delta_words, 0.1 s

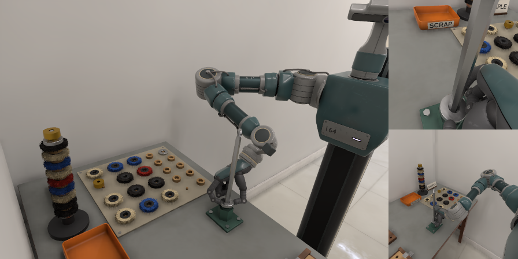R 131 491 547, 1 88 -47, -100 1 0, 21, tips 17 22 106, 17 72 108, 6 45 64, -10 43 57, -22 42 51. Base. Camera 535, 3 43 90, 100 -8 0

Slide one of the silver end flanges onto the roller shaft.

R right 1 tipaway 0 close 15t500503499i501493498m500500500r500500500l500500500 B500500500
